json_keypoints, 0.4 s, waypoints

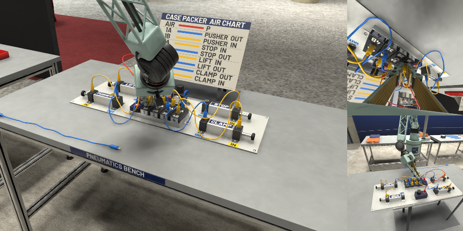R 976 -256 84, 59 41 -70, -57 82 0, 12. Camera 128 -725 567, 80 34 -49, 41 -91 3
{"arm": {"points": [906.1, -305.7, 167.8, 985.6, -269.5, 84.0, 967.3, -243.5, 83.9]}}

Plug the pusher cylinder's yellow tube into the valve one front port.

{"arm": {"points": [905.9, -306.1, 154.4, 981.7, -265.5, 70.1, 970.1, -249.0, 70.0]}}
